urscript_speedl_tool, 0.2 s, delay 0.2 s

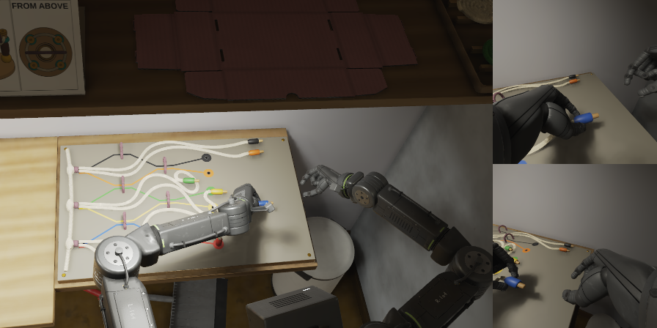R 342 1302 825, -57 82 -9, -15 0 99, 13, tips 13 22 105, 13 58 105, 5 36 62, -8 34 55, -18 33 50. L 220 1326 782, 55 82 16, 27 0 -96, 5, tips 13 -27 105, 13 -52 106, 6 -37 57, -8 -35 51, -18 -34 45. Base. Camera 1385, 12 82 56, 99 -14 0

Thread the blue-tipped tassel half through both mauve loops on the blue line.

speedl(in_tool([0.000, 0.000, 0.000, 0.00, 0.00, 0.00]), a=5) # right
rq_move(215) # right
set_thumb([0.000, 0.000, 0.000]) # right
set_index([0.000, 0.000, 0.000]) # right
set_middle([0.000, 0.000, 0.000]) # right
set_ring([0.000, 0.000, 0.000]) # right
set_little([0.000, 0.000, 0.000]) # right
speedl(in_tool([0.005, 0.018, -0.239, -0.09, 0.14, 0.10]), a=5) # left
rq_move(255) # left
set_thumb([-0.005, -0.011, -0.005]) # left
set_index([0.000, 0.011, -0.005]) # left
set_middle([0.000, 0.000, 0.000]) # left
set_ring([0.000, -0.002, -0.007]) # left
set_little([-0.001, 0.000, -0.005]) # left
set_base([0.000, 0.000, 0.00])
